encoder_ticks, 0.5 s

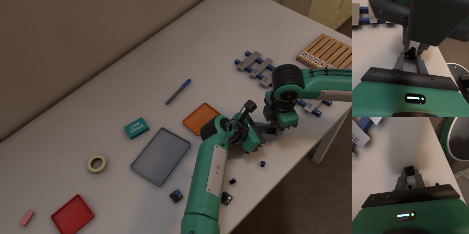R joints 69 43 -69 93 75 -97 -20, 630 -258 37, -1 0 -100, -92 40 1, 23. L joints 70 -5 -81 46 -59 61 -75, 639 -240 18, -27 -77 -58, -95 32 1, 31. Torso joints 558. Camera 360 204 870, 51 -26 -82, -62 -77 -13
2829,2535,1261,3103,2898,948,1819,23,2849,1991,1128,2576,1372,2740,1197,31,558

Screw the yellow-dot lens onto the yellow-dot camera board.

2862,2543,1211,3104,2919,973,1168,20,2849,1990,1128,2575,1372,2740,1196,23,558
